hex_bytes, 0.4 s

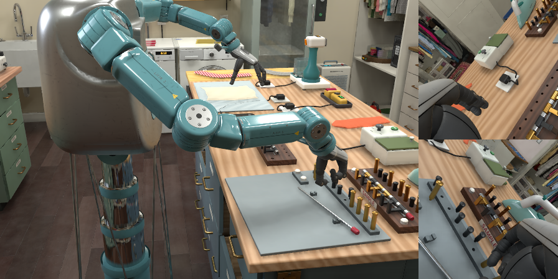R 318 537 1008, -1 100 0, 85 1 52, 8, tips 18 30 107, 18 64 107, 6 44 74. L 145 410 1610, 0 100 0, -99 0 16, 96, tips 15 12 123, 21 -106 124, 4 -106 125. Base. Camera 632, 0 37 93, 100 0 0

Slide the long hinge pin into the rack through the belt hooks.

7AC864A607EC801996E94800800800800800800800800800800800800800800800000800800800800800800800800800800800800
